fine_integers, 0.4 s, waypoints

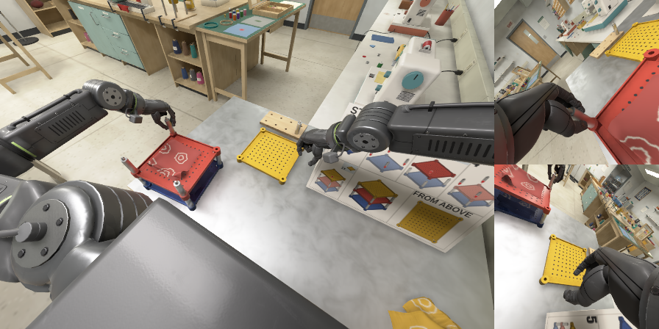R 465 62 167, -3 -2 -100, 46 88 -3, 18, tips 13 18 104, 13 61 105, 5 37 62, -8 34 55, -19 34 49. L 370 528 145, 9 -1 -100, -99 9 -9, 11, tips 12 -26 105, 21 -50 106, 5 -50 105, -9 -35 49, -18 -34 44. Base. Head 32 54. Camera 114 41 561, 50 31 -81, 53 -85 0
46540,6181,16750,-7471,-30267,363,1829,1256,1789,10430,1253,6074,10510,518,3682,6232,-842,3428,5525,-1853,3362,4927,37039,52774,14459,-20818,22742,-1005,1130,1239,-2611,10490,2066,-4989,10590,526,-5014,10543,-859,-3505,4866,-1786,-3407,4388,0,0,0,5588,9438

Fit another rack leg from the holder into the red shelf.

46526,6158,16756,-7471,-30265,360,1811,1294,1746,10397,1235,6086,10463,514,3689,6249,-844,3429,5529,-1840,3363,4937,37059,52701,13751,-20819,22738,-1001,0,1348,-3460,10269,1936,-4418,10401,522,-4788,10444,-870,-3500,4859,-1750,-3451,4341,-6,10,0,5582,9438
